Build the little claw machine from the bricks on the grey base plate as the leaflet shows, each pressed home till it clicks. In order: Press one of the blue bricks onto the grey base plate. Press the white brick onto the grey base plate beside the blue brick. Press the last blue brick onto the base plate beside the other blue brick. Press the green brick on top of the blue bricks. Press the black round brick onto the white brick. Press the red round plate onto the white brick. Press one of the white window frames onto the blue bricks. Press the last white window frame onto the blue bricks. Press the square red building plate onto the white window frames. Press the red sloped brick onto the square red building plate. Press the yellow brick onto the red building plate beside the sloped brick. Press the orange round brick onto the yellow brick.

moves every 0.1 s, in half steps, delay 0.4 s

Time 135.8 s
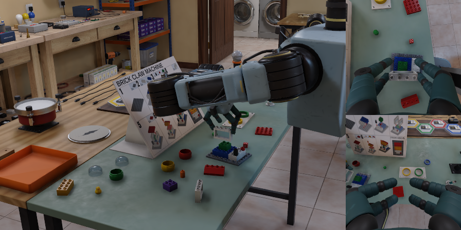C521 R587604652437572529541500591020t519482609i519518609m481518609r481482609e692567605 L539640596525590536583500444043t519530631i519470631m481463632r481537632e494583505

L506508503m500535490r500465490
L500504497m500536489r500464489
L500502497m500537489r500463489
L500502497m500538488r500462488
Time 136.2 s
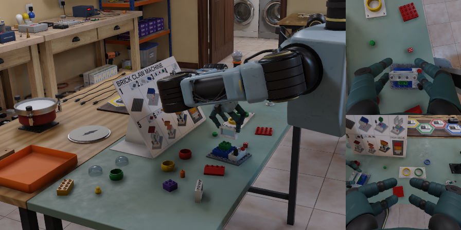C521 R587604652437572529541500591020t519482609i519518609m481518609r481482609e692567605 L544642604527590534580499440043t519530631i519470631m481463632r481537632e499585514

Lm500539487r500461487
Lm500540487r500460487
Lm500541486r500459486
Lm500542485r500458485
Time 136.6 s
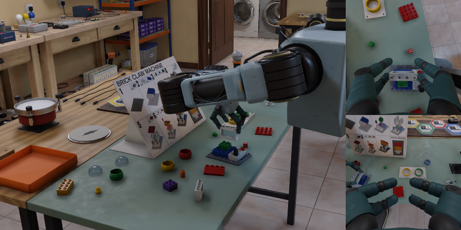C521 R587604652437572528541500591020t519482609i519518609m481518609r481482609e692567605 L545643604527590535580500439043t519530631i519470631m481463632r481537632e500586515

Lm500543485r500457485
Lm500544484r500456484
hold
Lm500545484r500455484
L500500497
L499508499
L499518499
L497524497
L498524496
L498518496
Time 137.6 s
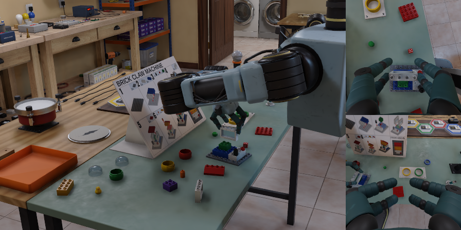C521 R587604652437572528541500591020t519482609i519518609m481518609r481482609e692567605 L545644604527590535580500439043t519530631i519470631m481464632r481536632e500586515

L500512497
L500508497
hold
hold
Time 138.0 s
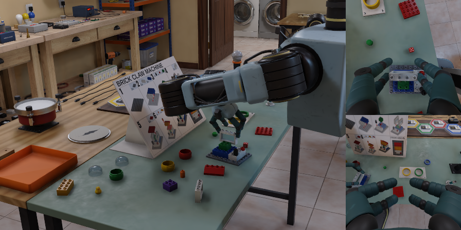C521 R587604652437572528541500591020t519482609i519518609m481518609r481482609e692567605 L544648604527590535580500439043t519530631i519470631m481464632r481536632e500587515

hold
hold
L500502497
L500508497
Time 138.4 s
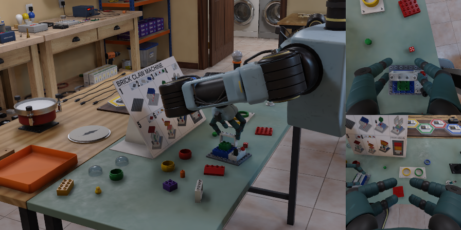C521 R587604652437572528541500591020t519482609i519518609m481518609r481482609e692567605 L544649604527590535580500439043t519530631i519470631m481464632r481536632e500588514

L500512497
L500514497
L500516497
L500520497
L501518499
L500518497
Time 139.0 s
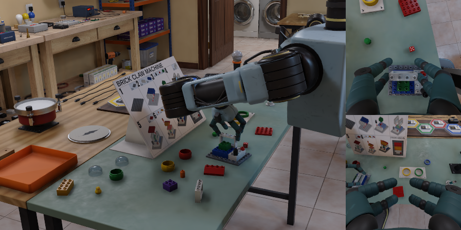C521 R587604652437572528541500591020t519482609i519518609m481518609r481482609e692567605 L544650604527590535580500440043t519530631i519470631m481464632r481536632e501589514

L500520497
L500522497
L500524497
hold
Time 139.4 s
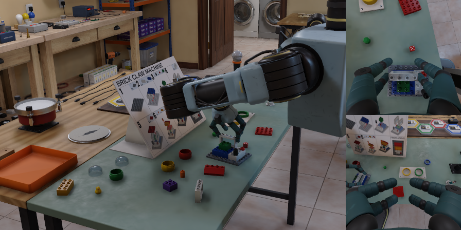C521 R587604651437572529541500591020t519482609i519518609m481518609r481482609e692567605 L544651604526590535580500440043t519530631i519470631m481464632r481536632e501589515

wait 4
L499500499t500514500i500486500m500533491r500467491
Lt500521500i500479500m500526495r500474495
Lm500524497r500477497
L500502497m500521497r500479497
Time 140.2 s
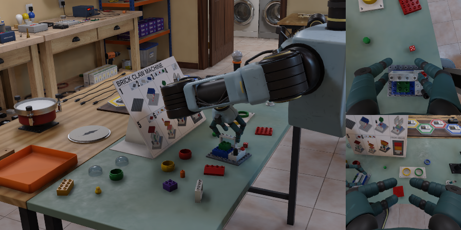C521 R588604651437572529541500591020t519482609i519518609m481518609r481482609e692567605 L544651604526590535580500440043t519530631i519470631m481463632r481536631e501589515

Lm500518498r500481498
Lm500515499r500483499
Lm500513499r500485499
Lm500510500r500488500
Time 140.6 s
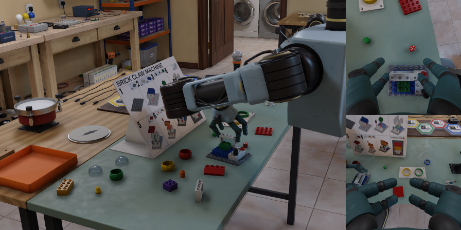C521 R587604652437572528541500591020t519482609i519518609m481518609r481482609e692567605 L544651604526590534580500440081t519549631i519452631m481464632r481538632e501589515

Lm500508500r500490500
Lm500506500r500493500
Lm500503500r500495500
Lm500501500r500498500
Lm500499500r500501500
Lm500496500r500502500
Lm500494500r500504500
Lm500492499r500506499
Lm500491499r500509499
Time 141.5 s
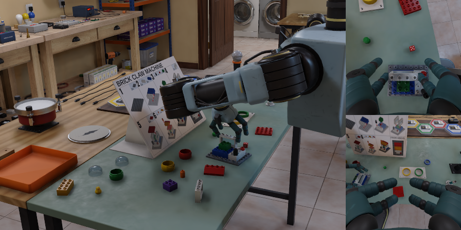C521 R587604652437572528541500591020t519482609i519518609m481518609r481482609e692567605 L544651604527590535580500440085t519551631i519450631m481462632r481538632e501589514

Rt500496505i500504505m500504505r500496505 Lr500508499
Rt500484517i500516517m500517517r500483517 Lr500506499
Rt500468522i500534522m500534522r500466522
Rt500459516i500540517m500540517r500460517
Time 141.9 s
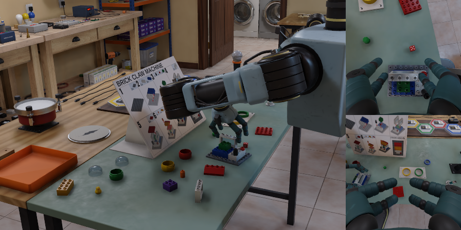C521 R587604652437572528541500591020t519482609i519518609m481518609r481482609e692567605 L544652604527590535580500440085t519551631i519450631m481457632r481542632e501589514

Rt500471506i500534507m500534507r500467507
Rt500483499
Rt500494499
hold
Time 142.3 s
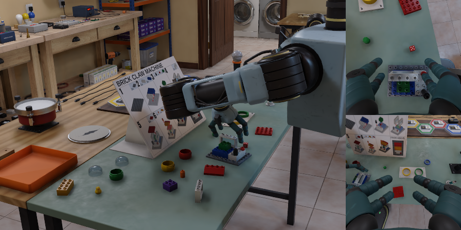C521 R587604652437572528541500591051t519466625i519533624m481533624r481467624e692567605 L544652604527590535580500439085t519551631i519450631m481450631r481550631e501589514

Rt500502501i500497500m500497500r500503500 L501498499
R488502486t500512500i500488500m500488500r500511500 L501482499
R473506474500498500500r500511500 L498462496
R448514453499496499500t500510499i500490499m500490499r500510499 L485442480500498500500
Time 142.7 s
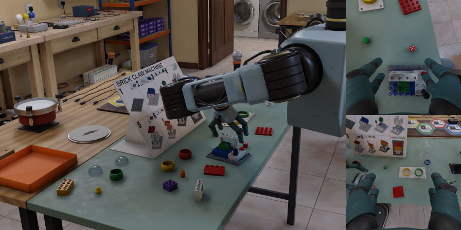C521 R587604652437572528541500591112t519435631i519566632m481566631r481435631e692567605 L544652604527590535580500439085t519551631i519450631m481450631r481550631e501589514

R428520436500496497500t500505499i500490499m500490499r500510499 L465432458501492499500
R412526421498494496500t500505500i500497500m500496500r500504500 L448434439503486497500
R405526414498494496500t500504500i500496500m500495500r500504500 L433440425504480496500
R403528410498492496500t500504500i500496500m500495500r500505500 L435454424506472497500
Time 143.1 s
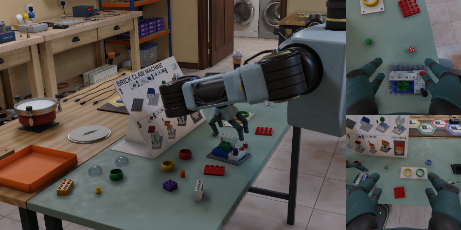C521 R585605650437572528541500591095t519445631i519556632m481556632r481444632e691567606 L544648604527590535580500440085t519551631i519450631m481450631r481550631e501588514

R403528407t500502500i500498500m500498500r500502500 L439462428507464496500
R405528406500494497500i500498500 L439466425510460496500
R406528404497494497500e371512565 L432464418510458496500
R409528401497492497500e365508554 L422462408510458496500
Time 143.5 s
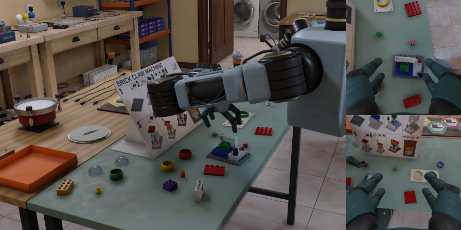C521 R570610637438574525538500593083t519451631i519550631m481549631r481451631e682567616 L535637594525589539585500447085t519551631i519450631m481450631r481550631e494583504

R412530401498492496500 L416460403510460496500
R416530397500492497500 L414460398510462498500
R420530396500492497500 L414458398510462498500
R424530391500492497500 L414458398508462500500
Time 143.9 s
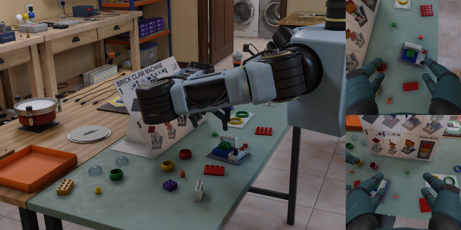C521 R554615622438576523535500594079t519453631i519548631m481548631r481453631e664569629 L524631582517586549595500467085t519551631i519450631m481450631r481550631e489581486

R428530390498494496500 L413458400508462500500
R434530387498494496500 L413458400508464500500
R438530382497494497500 L413458400510464501500
R444530379499492499500e376520456 L415458401510464501500
